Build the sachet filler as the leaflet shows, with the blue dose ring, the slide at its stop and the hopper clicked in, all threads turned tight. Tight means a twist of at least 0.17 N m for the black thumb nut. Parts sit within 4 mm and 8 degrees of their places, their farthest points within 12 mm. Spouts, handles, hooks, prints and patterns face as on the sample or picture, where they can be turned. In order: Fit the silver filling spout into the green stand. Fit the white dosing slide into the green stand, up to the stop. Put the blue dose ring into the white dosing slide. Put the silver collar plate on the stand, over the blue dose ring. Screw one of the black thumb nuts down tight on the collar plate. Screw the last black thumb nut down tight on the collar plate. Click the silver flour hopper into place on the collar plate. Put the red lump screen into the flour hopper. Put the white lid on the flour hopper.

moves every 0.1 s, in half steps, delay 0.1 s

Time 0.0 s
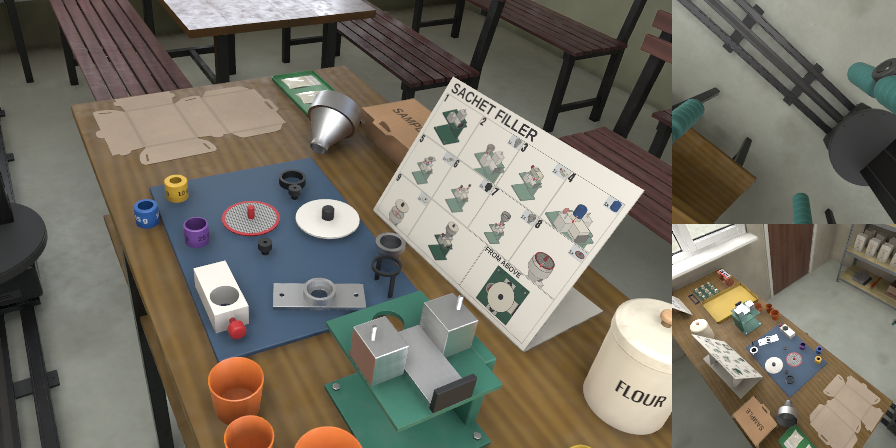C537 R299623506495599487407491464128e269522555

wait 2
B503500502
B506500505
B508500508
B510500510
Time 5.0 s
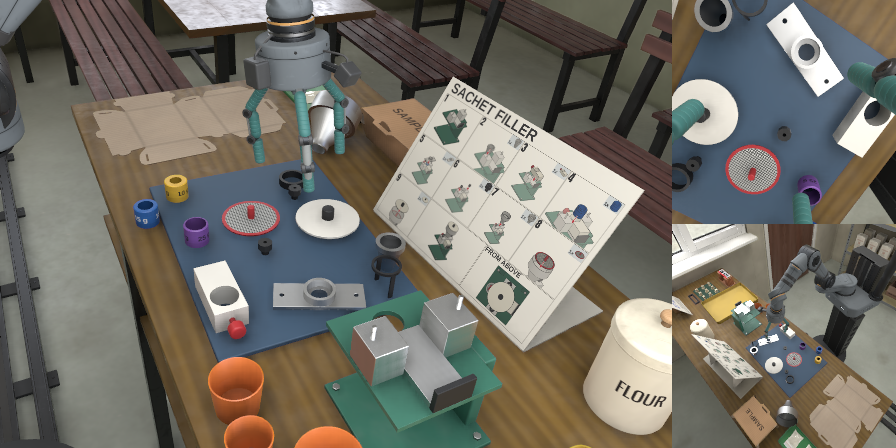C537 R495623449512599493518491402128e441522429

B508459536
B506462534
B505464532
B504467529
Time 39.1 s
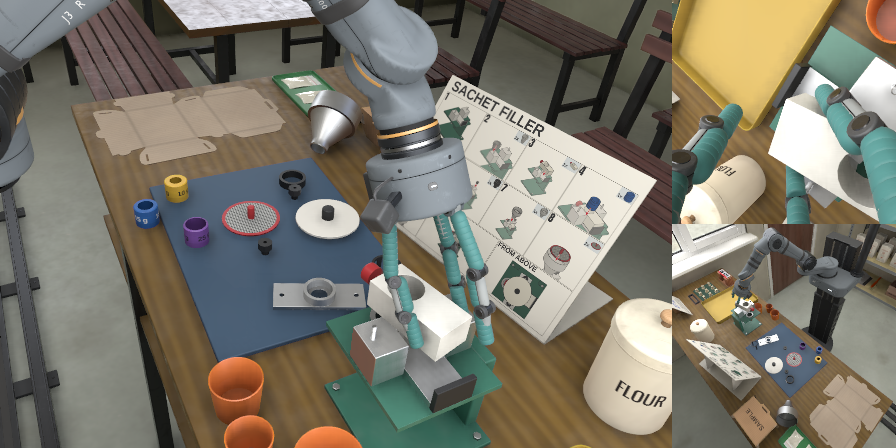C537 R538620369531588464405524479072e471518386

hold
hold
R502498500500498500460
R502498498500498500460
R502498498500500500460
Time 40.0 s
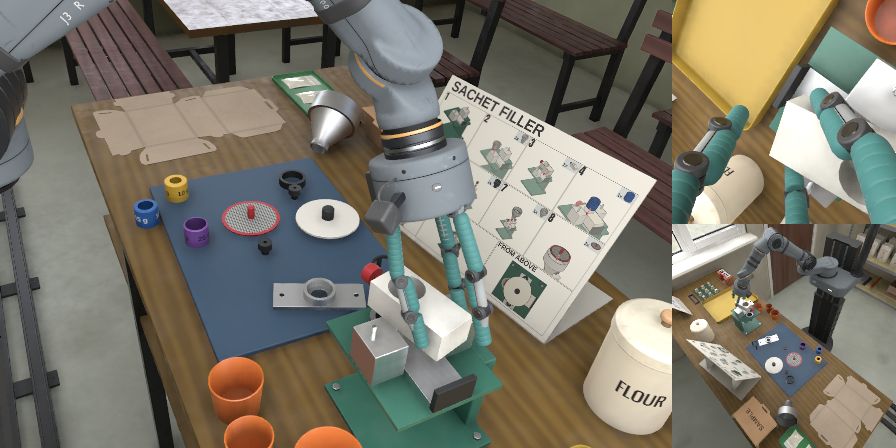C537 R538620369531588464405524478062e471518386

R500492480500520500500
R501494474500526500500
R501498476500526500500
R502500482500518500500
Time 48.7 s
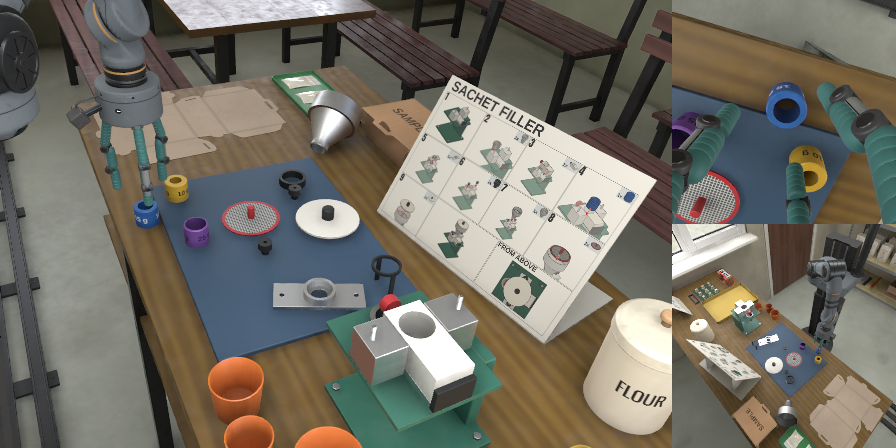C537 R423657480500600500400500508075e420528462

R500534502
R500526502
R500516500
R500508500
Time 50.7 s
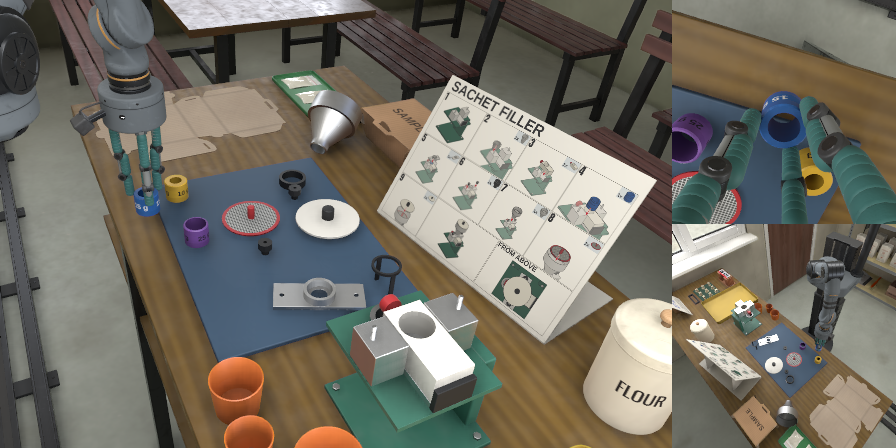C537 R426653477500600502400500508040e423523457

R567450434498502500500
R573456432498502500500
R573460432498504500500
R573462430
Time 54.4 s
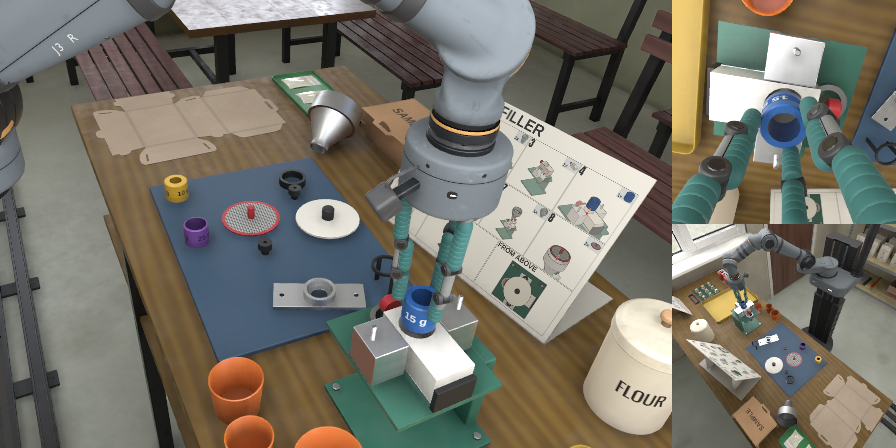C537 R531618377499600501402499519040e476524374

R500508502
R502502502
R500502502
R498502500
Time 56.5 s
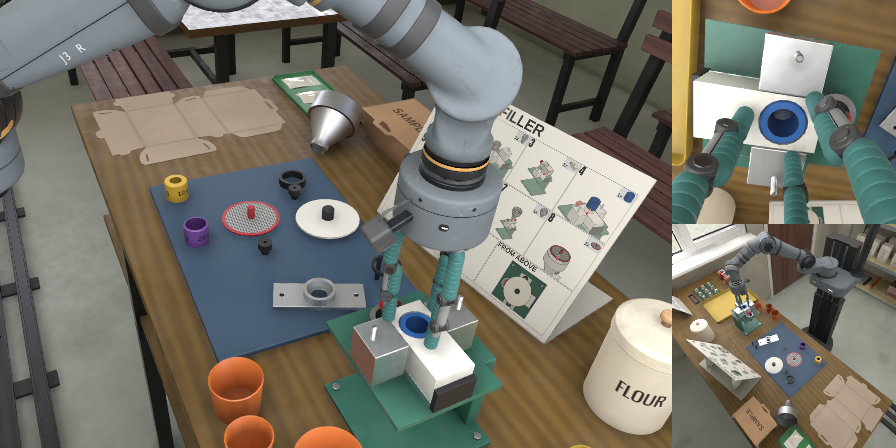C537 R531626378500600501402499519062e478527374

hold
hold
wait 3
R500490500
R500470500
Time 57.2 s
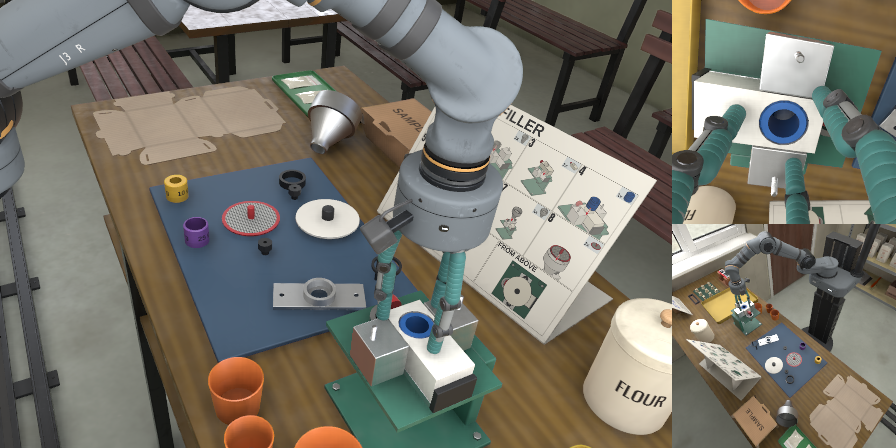C537 R531625377500600501402499519067e478526374

R495454509498498496500
R488448523494494487500
R480464540490490479500
R474492553485486475500
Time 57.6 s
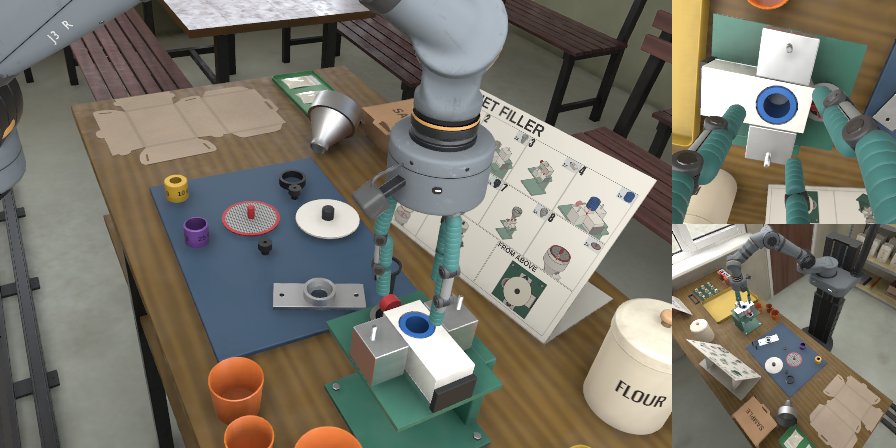C537 R529616382509600497402509515067e470516378

R469518566481482476500e454464553
R466532574481480476500e463478564
R460540579486480481500
R455548585489478491500
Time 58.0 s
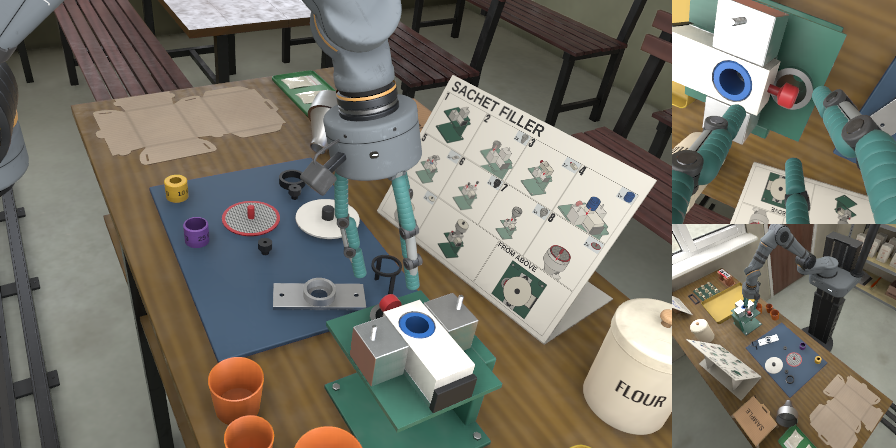C537 R521622398527595488404527498067e461510392

R455554585492478503500
R457558583497480512500
R458560579504482520500
R458564575509482527500
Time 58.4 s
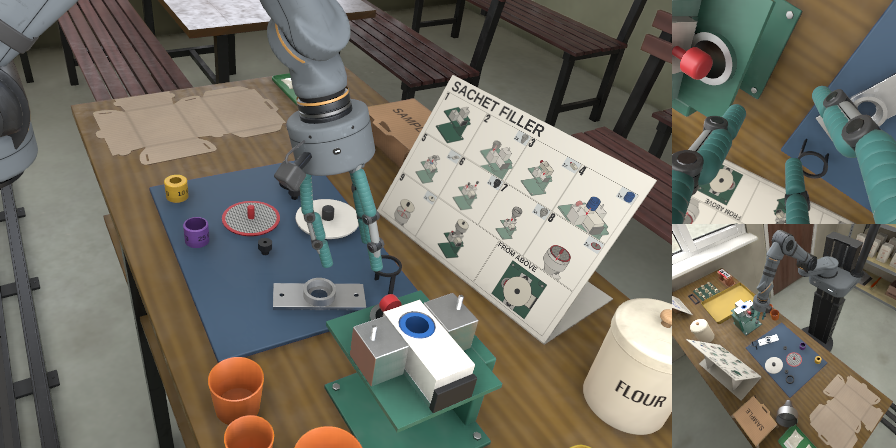C537 R511634416522597489404520482067e464516406

R461566569511482529500
R465572562511484529500
R473570547511488523500
R485558528508492515500
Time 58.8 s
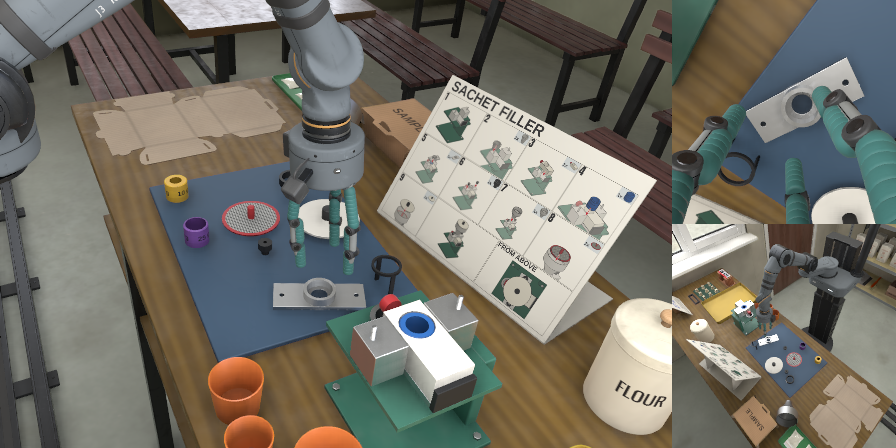C537 R504650430503600497404502471067e471529413

R493542513505496508500
R498524504
R500512500
hold
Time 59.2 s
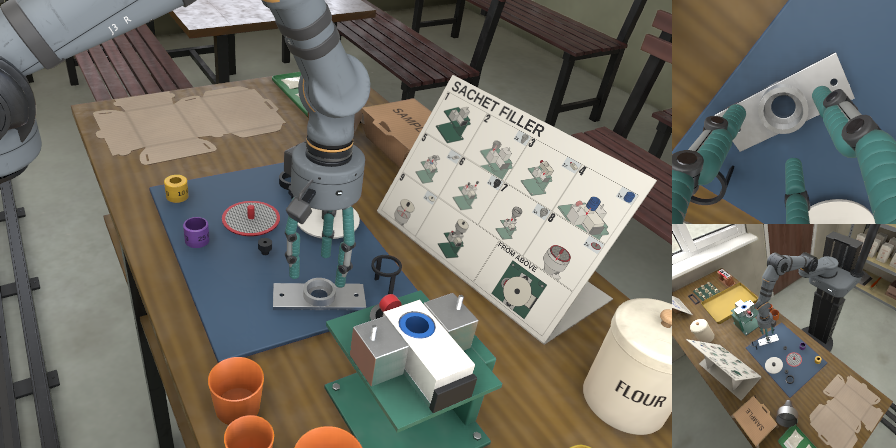C537 R503656432500600499405500469067e473534415

hold
hold
R500518502502500500500
R500536502
R502544502502500500500
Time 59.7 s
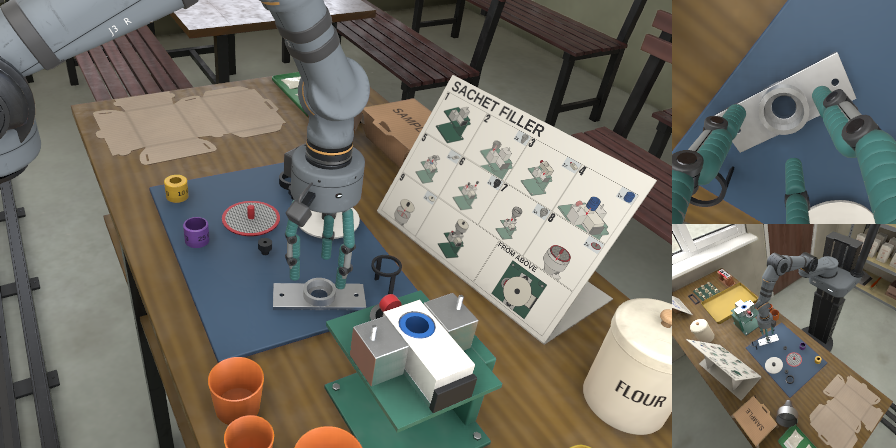C537 R503659432500600500405500469067e475537415

R502540502
R500530500
R500520500
hold
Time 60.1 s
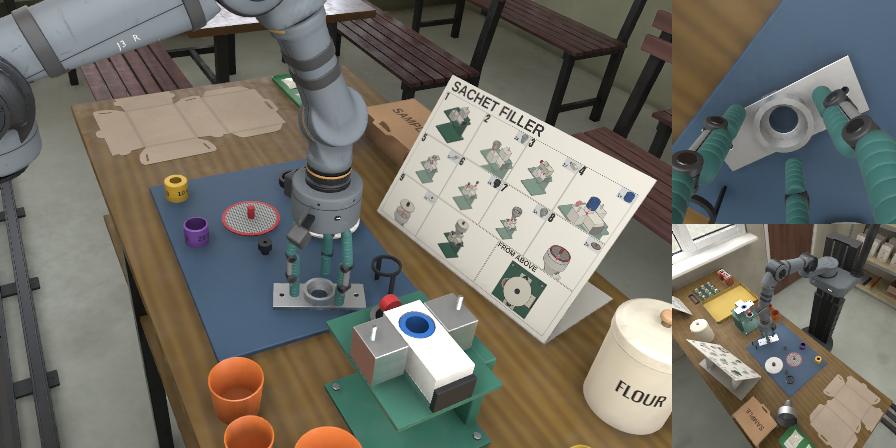C537 R503667432500600501405500469067e477543416

hold
R500500500
hold
R500500500500500500460
R500502500500500498460
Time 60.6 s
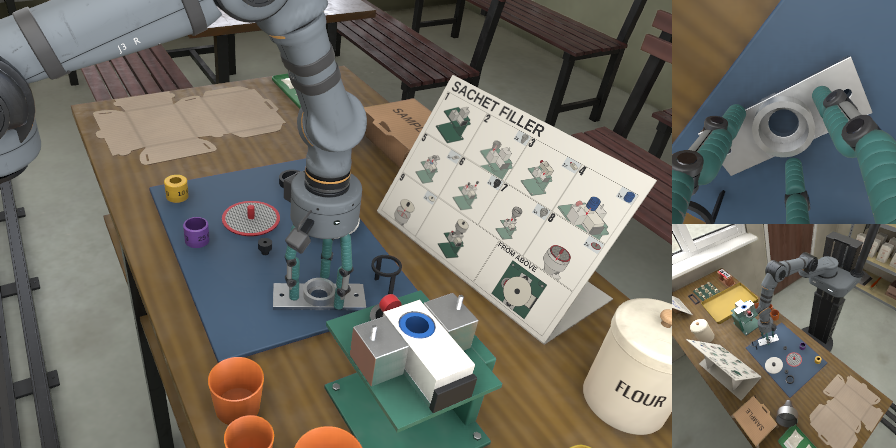C537 R503667432500600501405500469067e477543416

R500504500500500498460
R500504502500500500460
R500500502500500500460
R500500500500500500490
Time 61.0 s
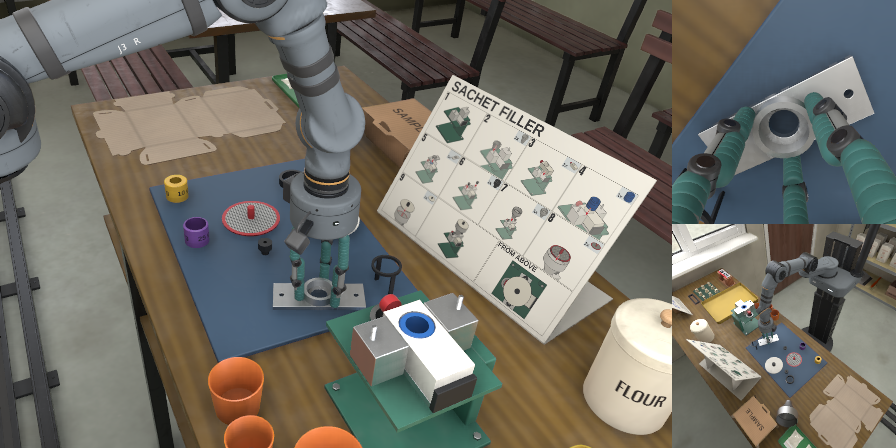C537 R503668432501600501405501469050e477544416

R500500500500500500490
R500500500500500500490
R500496500
R500482500
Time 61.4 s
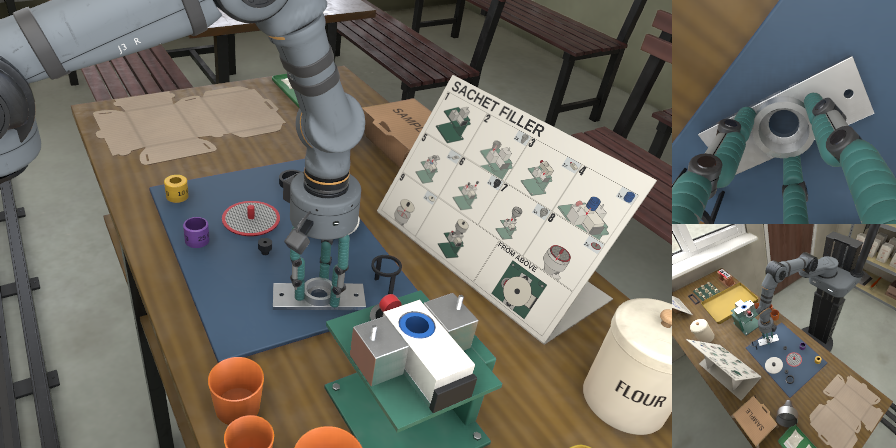C537 R503668432501600501405501469049e477544416

R500462498
R502438496
R503418494500498500500
R507408487498496500500
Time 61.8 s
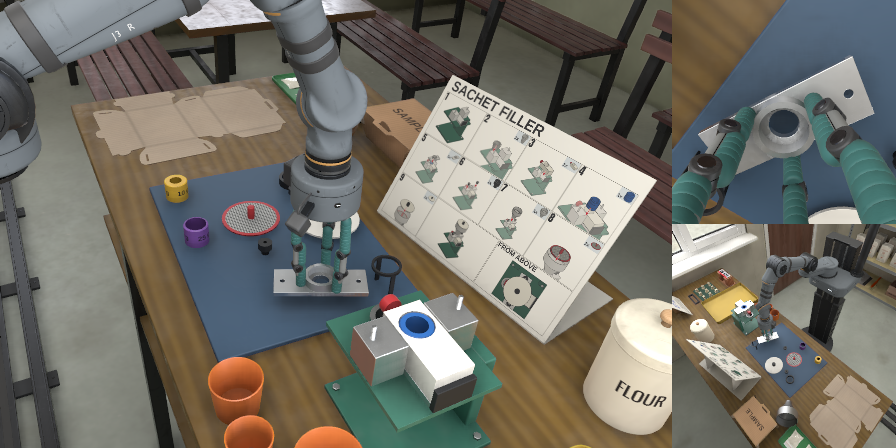C537 R503658432501600501405502469049e475537414

R514406476498494502500
R520410462500492502500
R525416451500490500500
R530424442500488500500
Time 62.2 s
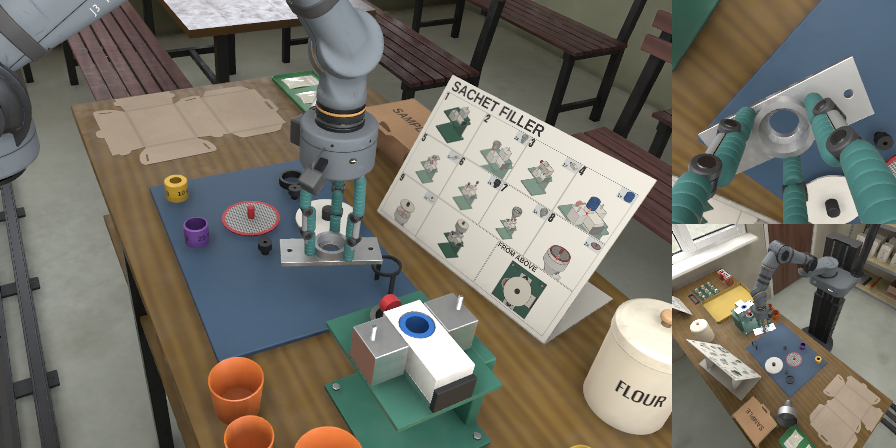C537 R507637425501600501407501464049e469523407

R535430436500486500500
R537438432500486502500
R538446425498484500500
R542452421498482500500
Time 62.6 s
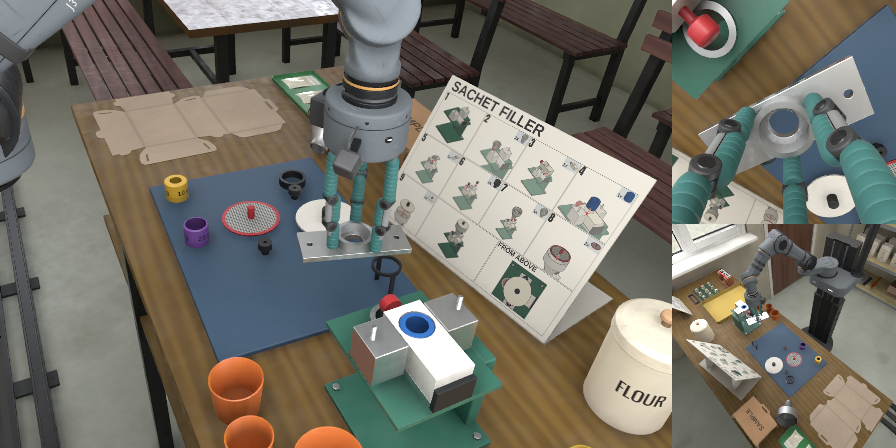C537 R515621409501600501412501452049e467516392

R542456421500482500500
R543460419500482500500
R543466417500482500500
R543478419500482500500
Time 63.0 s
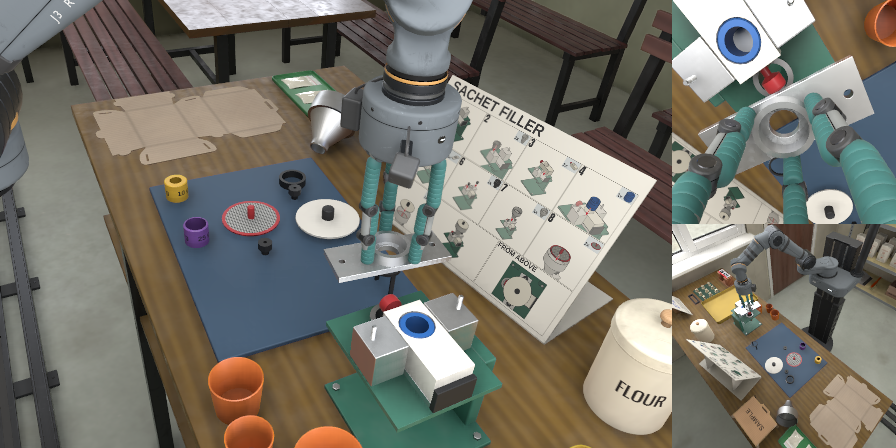C537 R524612391500600501419501441049e470517381

R540490425500484498500
R529510449500488498500
R517522472
R507522489498498498500
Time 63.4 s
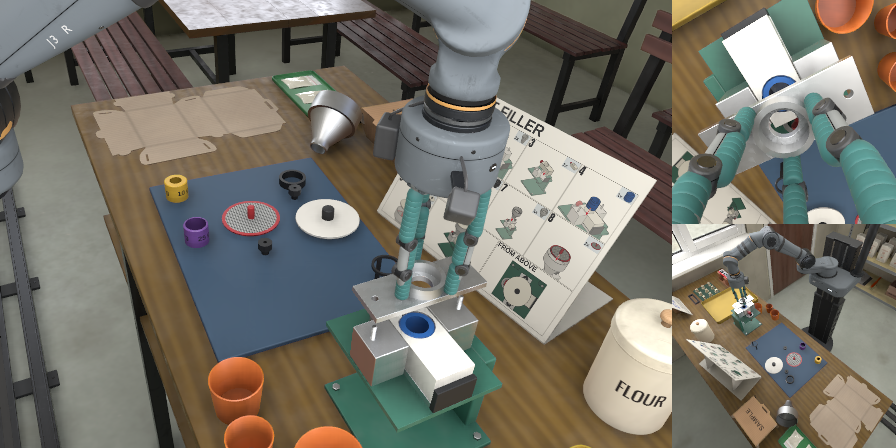C537 R531613379501600501425501434049e474522374

R502514498
hold
R498500500
hold
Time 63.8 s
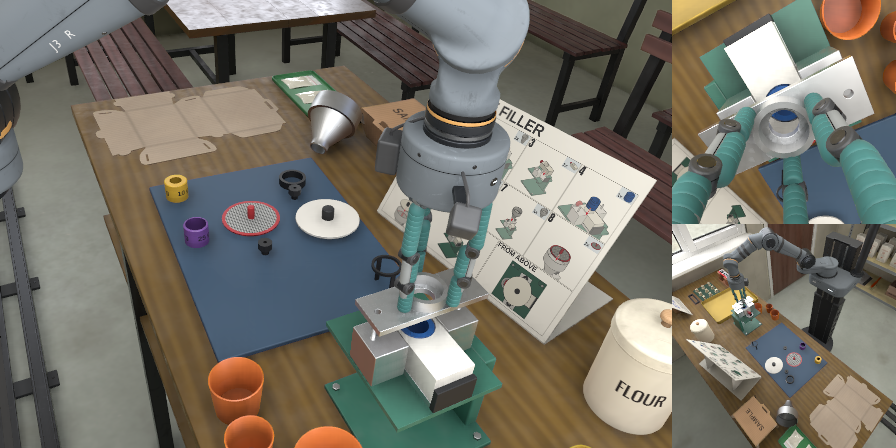C537 R531615378501600500425501433049e475522374

hold
R500504498
R500510496502500502500
R498516496
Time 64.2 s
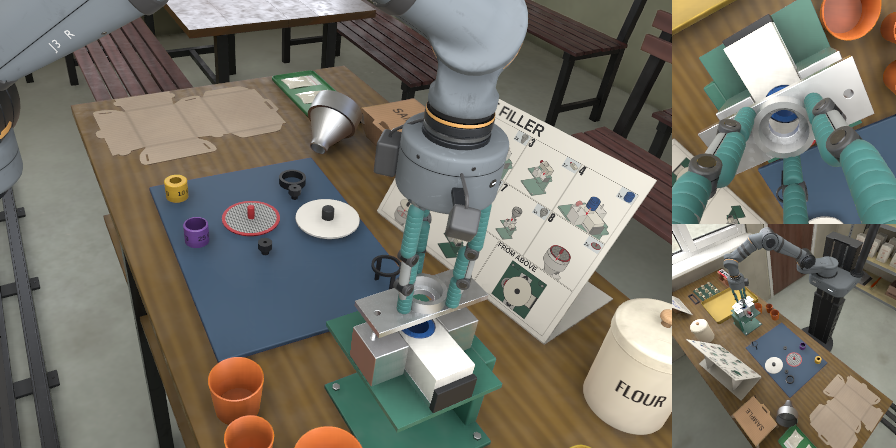C537 R531616378501600501425501433049e475523374

R500516498
R500510502
R500504502
R498502502
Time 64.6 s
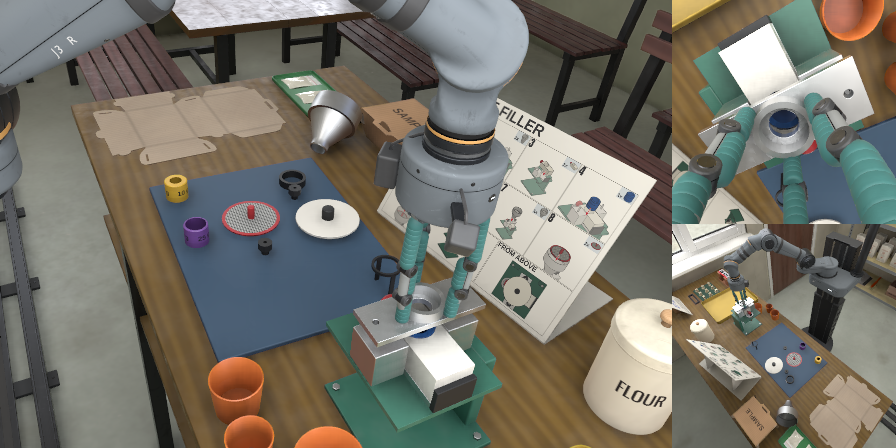C537 R531619378500600501425501433049e476524373

R496500500
R498500498
R502502496
R502512498
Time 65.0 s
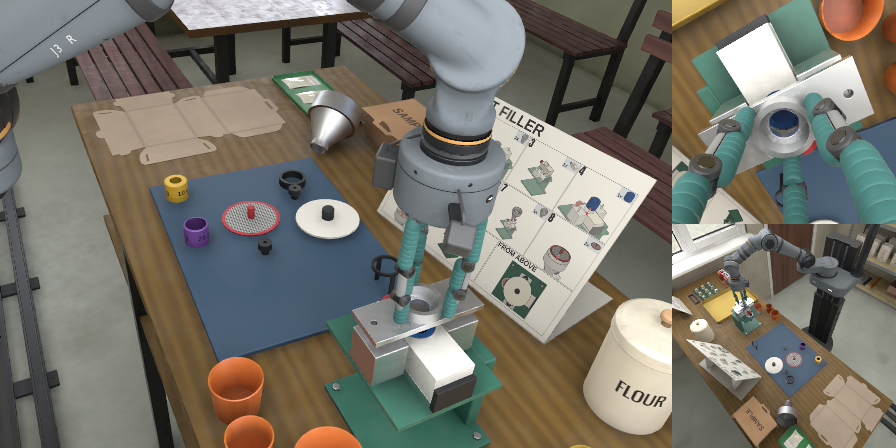C537 R530619378500600501425501433049e476523373

R500520500
R500522502
R500516502
hold
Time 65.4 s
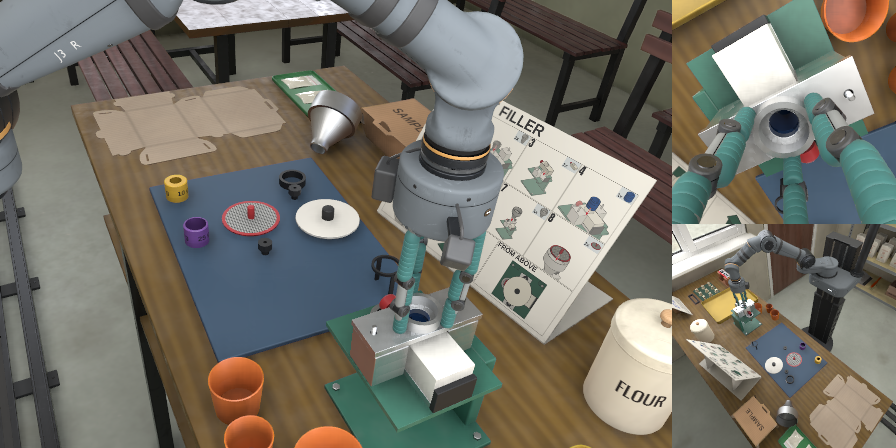C537 R531624378500600501425501434050e477525373

hold
R500500500500500500511
hold
hold
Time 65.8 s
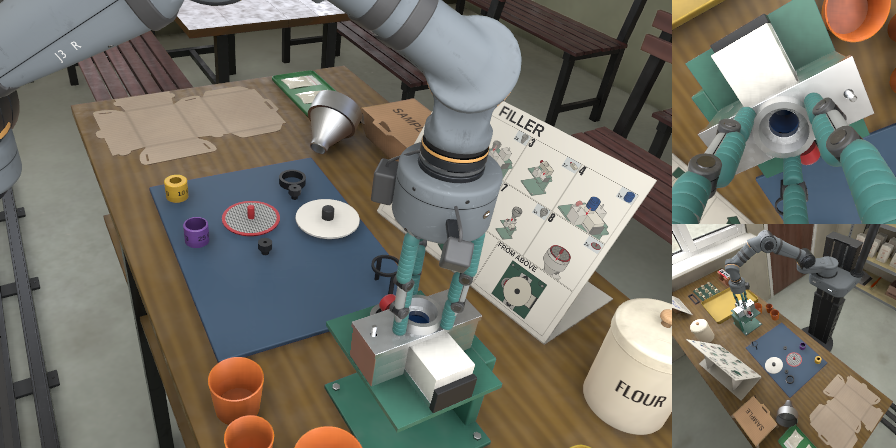C537 R531624378501600501425501433052e477525373

hold
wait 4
R498498500
R500480500
R498462504
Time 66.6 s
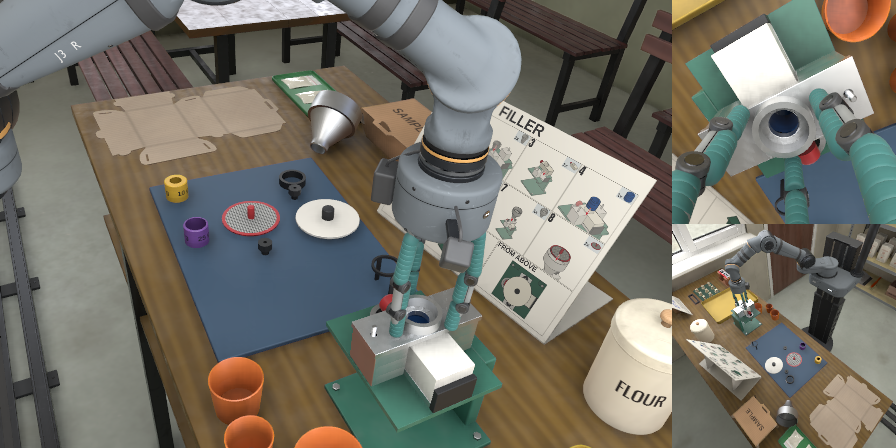C537 R531624378500600501425501433061e477525373

R484454522500498500500
R469458546500496500500
R455482569500494500500
R447510584498494500500
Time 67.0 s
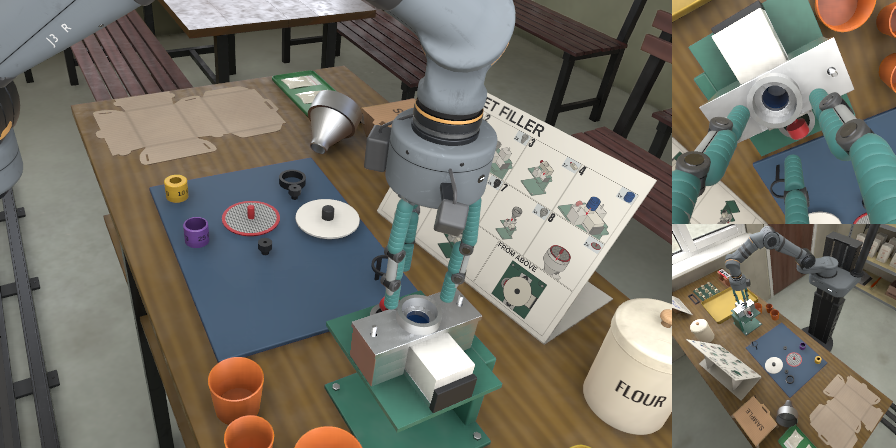C537 R526614384501600501427502432061e470517378

R445528588498494502500
R445532585500494502500
R445536583500494500500
R445538583500494500500
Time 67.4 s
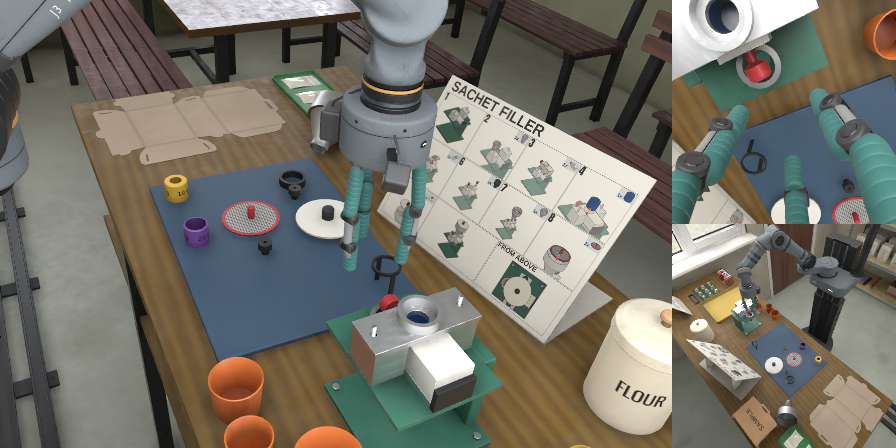C537 R514620403501600500430501429061e466514390

R447540584500494502500
R447542582500494500500
R447544582500494500500
R446542580500492500500
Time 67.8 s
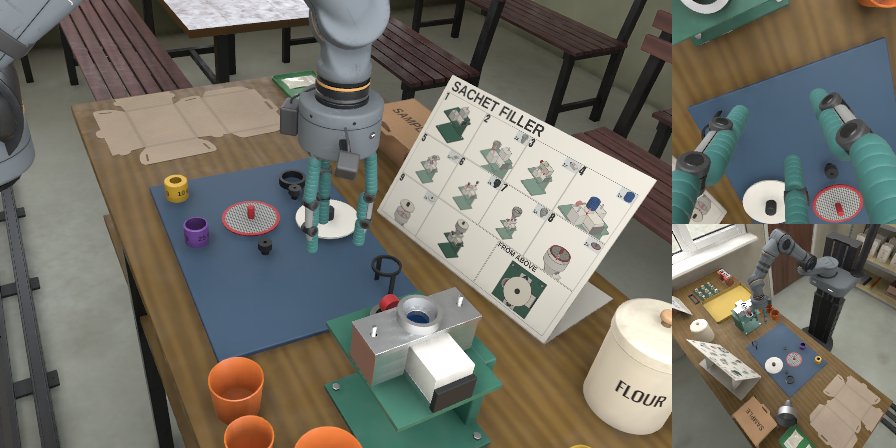C537 R502630422501600500433501426061e463516404

R448544580
R448546580502494500500
R448548580502492500500
R450548580500494500500e482534560
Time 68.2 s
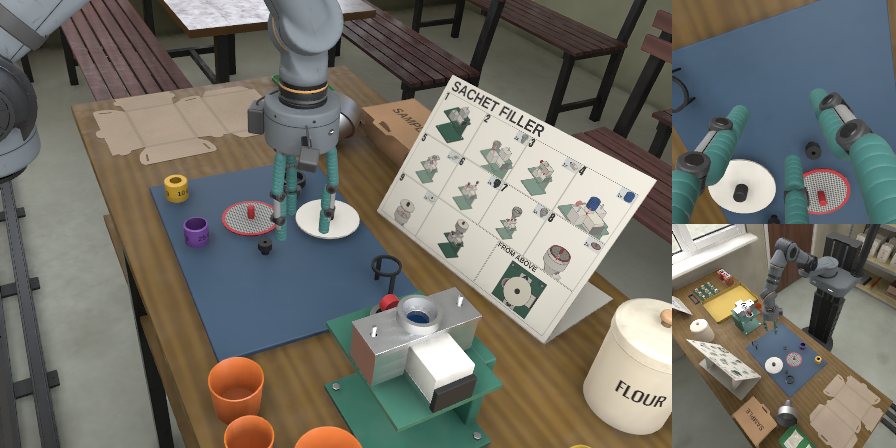C537 R491640440501600500437501422061e461521419

R452548576500496500500e485542562
R457550565502494502500e488536560
R467546550e493532547
R480538534500498500500
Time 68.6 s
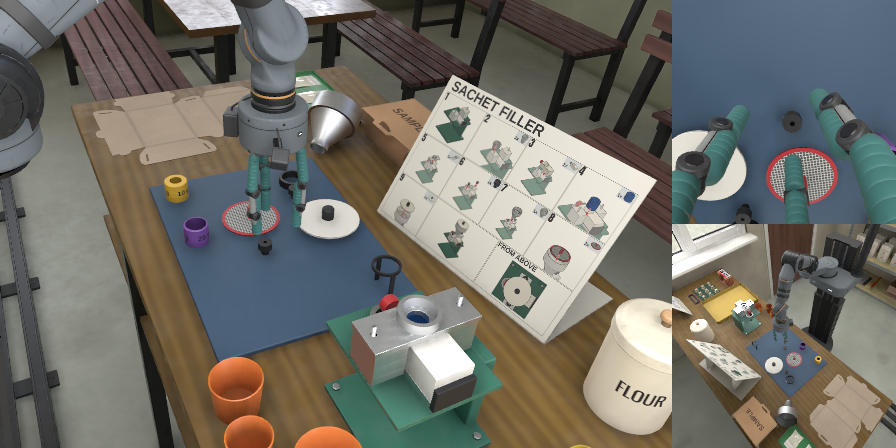C537 R481651455500600500440500420061e458529431

R490524517
R496514502
hold
hold
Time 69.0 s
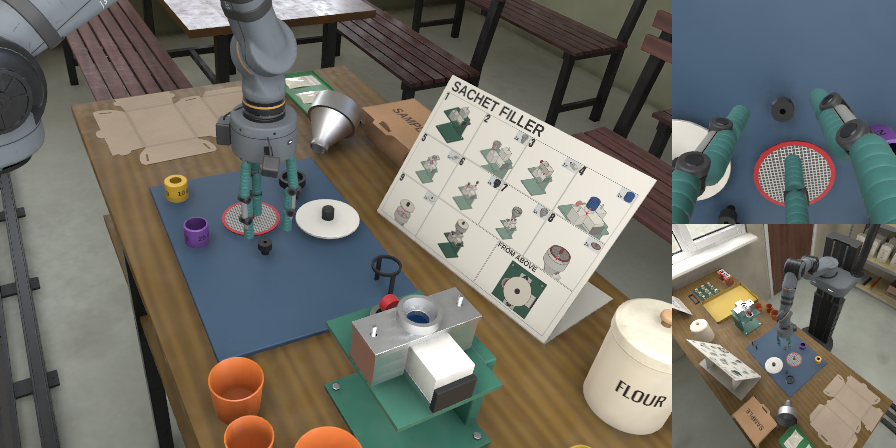C537 R479656459500600500441500420061e458532434

hold
R500518504502498500481
R500534504
R502540502
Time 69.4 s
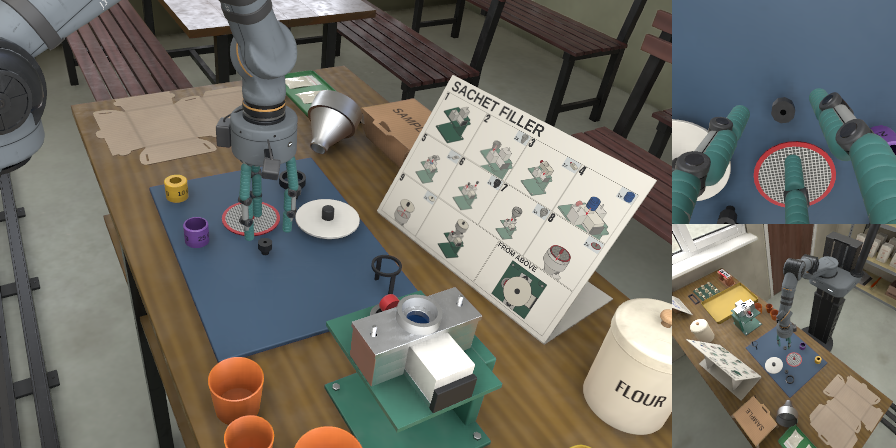C537 R479657459500600501441501419060e459533435

R502538502
R500530502
R500518502
R500508500
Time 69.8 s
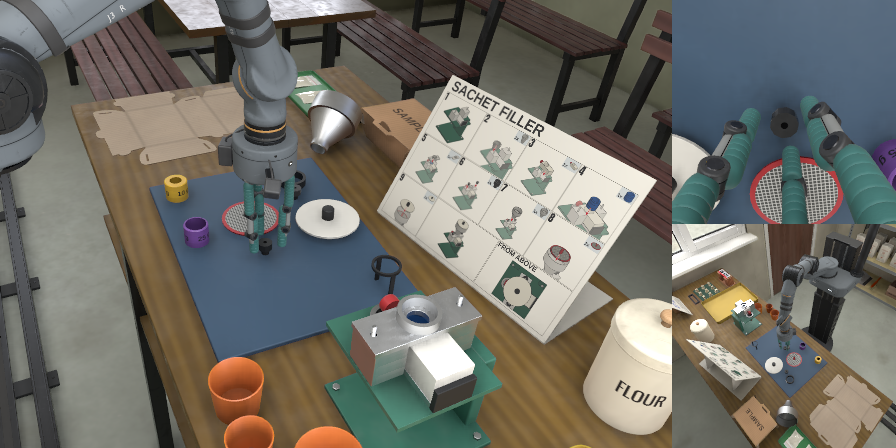C537 R479666459500600501441501419042e461540437

hold
hold
R498502498500500500460
R498502498500500498460
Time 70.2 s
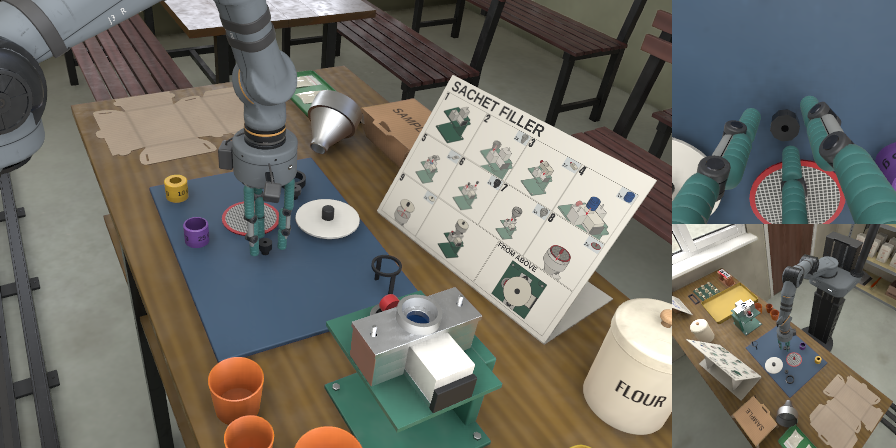C537 R479666459500600501441501419041e461541437

R500502498500500498460
hold
hold
R500500500
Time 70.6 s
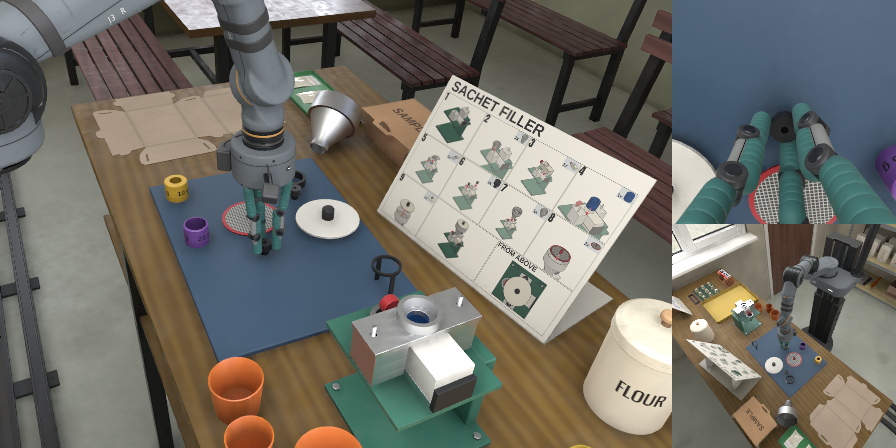C537 R479667459501600501441501419024e460541437

hold
R500496500
R500480500
R502458496
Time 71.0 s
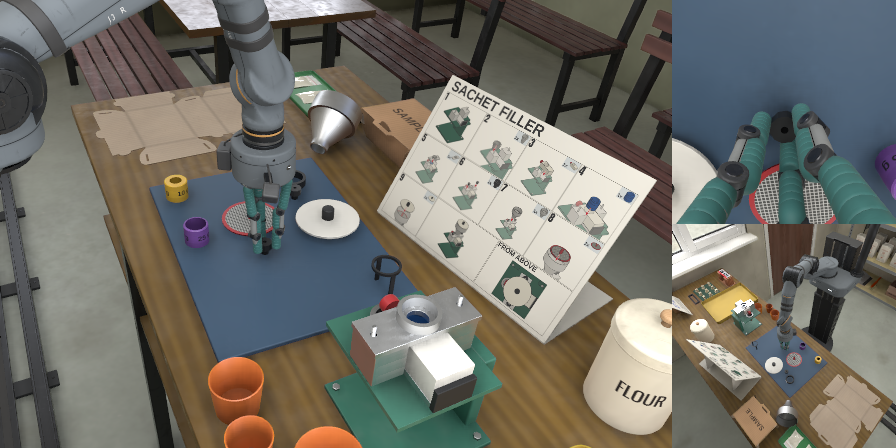C537 R479665459501600501441501419023e460539437

R510438479
R518428458
R527428437500498502500
R534434424498496502500
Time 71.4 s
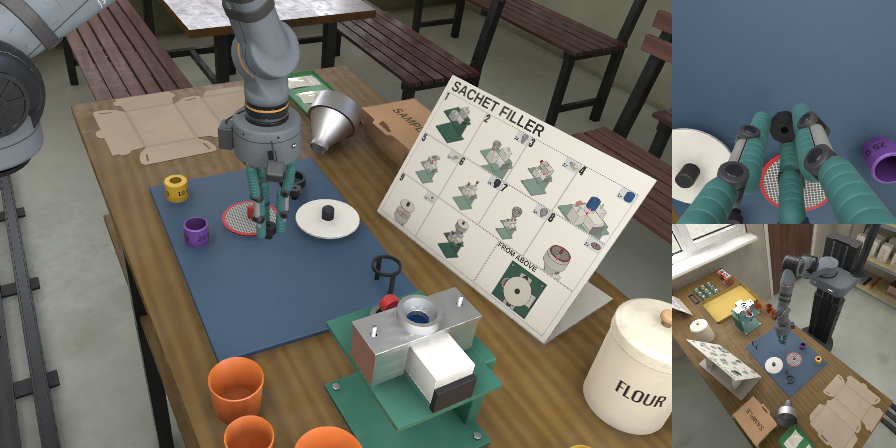C537 R481652453502600501442502419023e459530431

R537438417498496502500
R537442413498496500500
R537444413500496500500
R539446413500496500500
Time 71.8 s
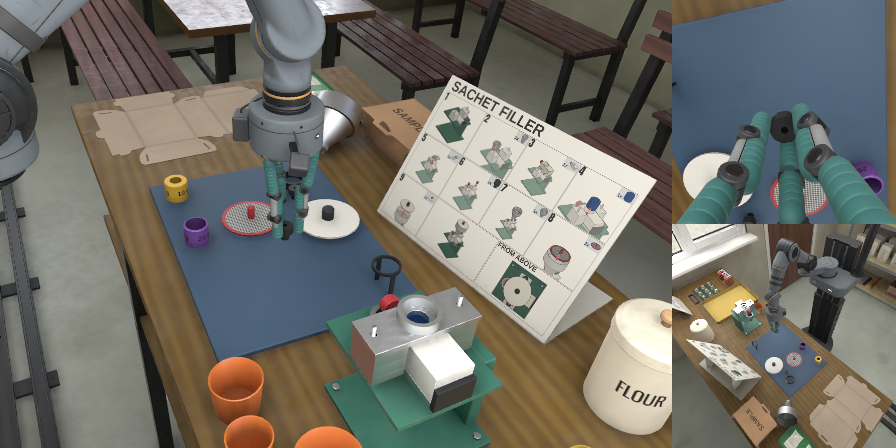C537 R489638434501600501444502417023e460519414

R539448411498496502500
R539448413498496502500
R541448413498496500500
R541450411498496500500
